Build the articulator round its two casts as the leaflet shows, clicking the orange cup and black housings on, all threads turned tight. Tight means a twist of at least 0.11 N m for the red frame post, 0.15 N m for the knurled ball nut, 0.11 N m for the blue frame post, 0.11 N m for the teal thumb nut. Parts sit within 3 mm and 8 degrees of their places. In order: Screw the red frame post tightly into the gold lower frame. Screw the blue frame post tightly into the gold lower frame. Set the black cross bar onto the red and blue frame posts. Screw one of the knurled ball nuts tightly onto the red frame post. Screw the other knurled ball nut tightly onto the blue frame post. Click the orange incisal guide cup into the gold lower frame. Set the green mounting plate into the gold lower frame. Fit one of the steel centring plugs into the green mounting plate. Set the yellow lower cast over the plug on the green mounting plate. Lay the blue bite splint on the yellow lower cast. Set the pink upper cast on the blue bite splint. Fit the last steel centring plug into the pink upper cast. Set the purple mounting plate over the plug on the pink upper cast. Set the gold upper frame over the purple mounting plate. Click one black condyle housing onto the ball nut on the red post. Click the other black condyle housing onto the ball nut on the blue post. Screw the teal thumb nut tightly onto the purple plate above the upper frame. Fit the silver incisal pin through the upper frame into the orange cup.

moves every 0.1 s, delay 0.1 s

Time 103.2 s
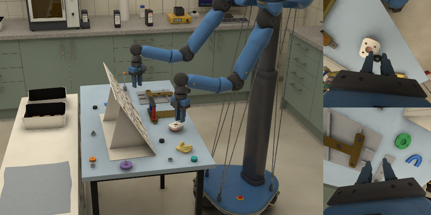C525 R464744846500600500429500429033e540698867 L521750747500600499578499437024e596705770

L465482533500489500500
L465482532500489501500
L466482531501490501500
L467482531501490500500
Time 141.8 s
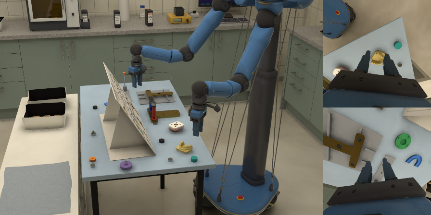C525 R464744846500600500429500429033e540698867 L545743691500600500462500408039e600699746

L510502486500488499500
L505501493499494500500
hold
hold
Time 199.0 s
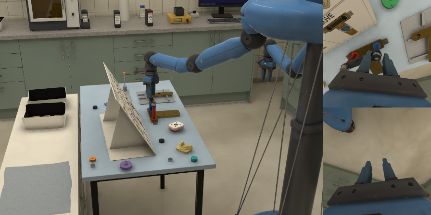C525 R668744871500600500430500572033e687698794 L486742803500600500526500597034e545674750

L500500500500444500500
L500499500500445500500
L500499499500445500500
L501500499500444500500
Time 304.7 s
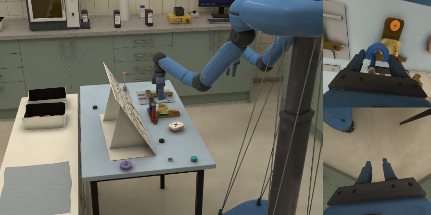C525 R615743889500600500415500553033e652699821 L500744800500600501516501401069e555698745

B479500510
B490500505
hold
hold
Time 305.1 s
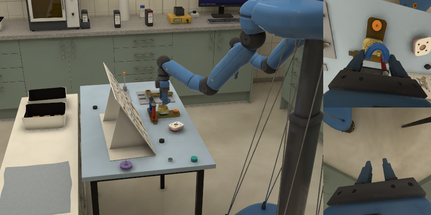C525 R616743881500600500413500550033e656699813 L504743788500600501519501402069e561698735

hold
hold
hold
hold
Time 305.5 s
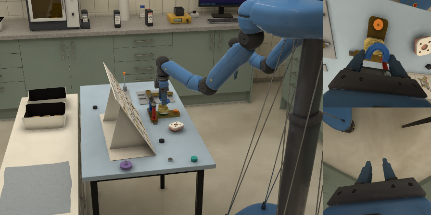C525 R615744882500600500413500550033e655698813 L503744789501600500519500402069e560698735

hold
hold
hold
L496505505
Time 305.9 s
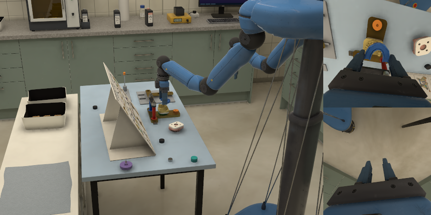C525 R616744881500600500413500550033e655698813 L503744789500600500519500402069e561698735

L493510509
L494512507
L496512504
L499508502
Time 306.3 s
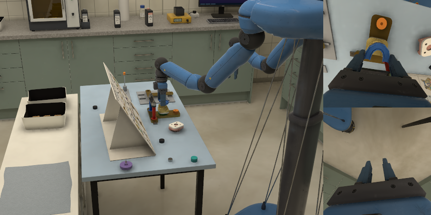C525 R616744882500600500413500550033e655698813 L501749792501600500519500402069e558696737

hold
hold
L500499499
hold
hold
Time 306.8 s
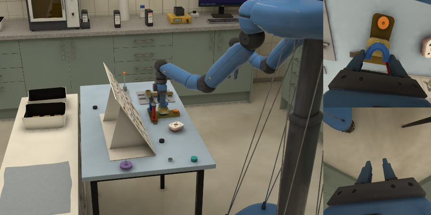C525 R616744882500600500413500550033e655698813 L501750792500600500519500402069e558696737

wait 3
L501500500500501500500
L501501500
L501503499
L500504499
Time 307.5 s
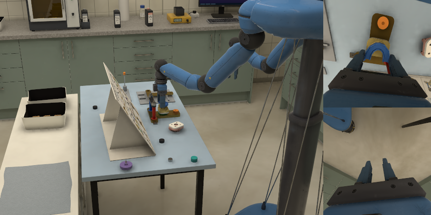C525 R616744882500600500413500550033e655698813 L501750792500600500518500402069e558696737

L500505499
L500505500
L500505500
L500503500
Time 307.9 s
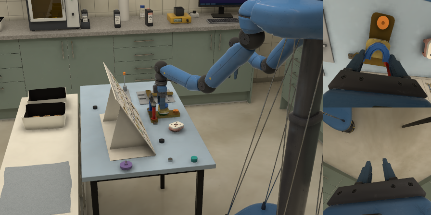C525 R616744882500600500413500550033e655698813 L501753792501600500518500402069e558696737

hold
hold
L499500500
hold
L500500500
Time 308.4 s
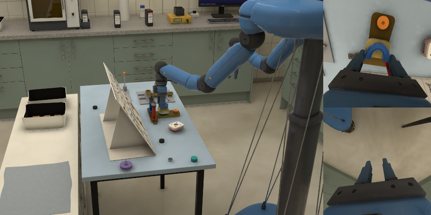C525 R616744882500600500413500550033e655699813 L501753792501600500518500402069e558696737

hold
L500500500500500500517
hold
hold
hold
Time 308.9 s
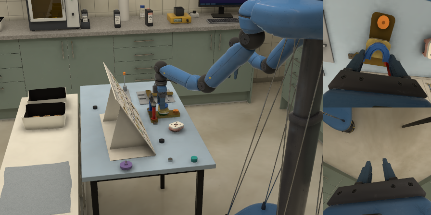C525 R616744882500600500413500550033e655698813 L501753792501600500518500402069e558696737

hold
hold
hold
L501495499
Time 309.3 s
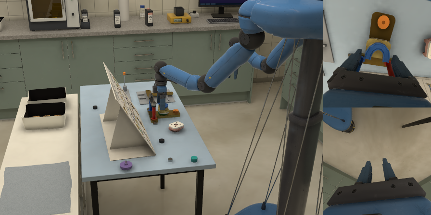C525 R616744882500600500413500550033e655698813 L501753792501600500518500402086e558696737

L502489499
L503487496500503500500
L505489490500507500500
L508493482500512500500
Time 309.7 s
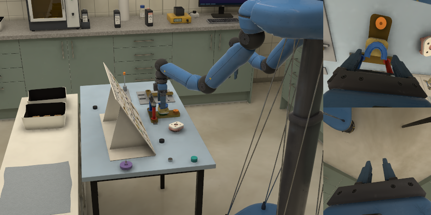C525 R616744882500600500413500550033e655698813 L502748790500600500513500401086e560697735

L510496476500517500500
L514499469500522500500
L517501462499527500500
L519504458499530500500
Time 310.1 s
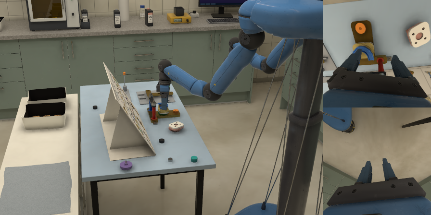C525 R616744882500600500413500550033e655698813 L508747776500600500479500402086e567705725

L520506457500531500500
L519507458500529499500
L518508462499527499500
L515508467499523500500
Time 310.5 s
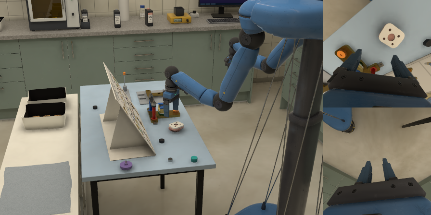C525 R616744881500600500413500550033e655698813 L515750760500600500443500418086e576711715

L512506473499519500500
L509504479500515500500
L507504484500511500500
L504502491499507500500
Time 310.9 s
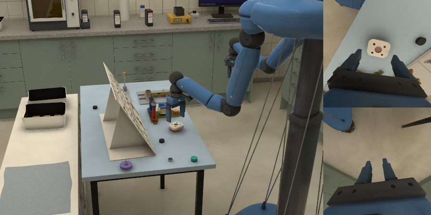C525 R616744882500600500413500550033e655698813 L521752748500600500421500438086e586714707

L501500497
hold
hold
hold
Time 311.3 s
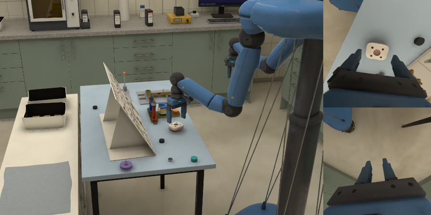C525 R616744882500600500413500550033e655698813 L521752747500600500420500440086e586714706

hold
hold
L500507500
L500514500
L501517500
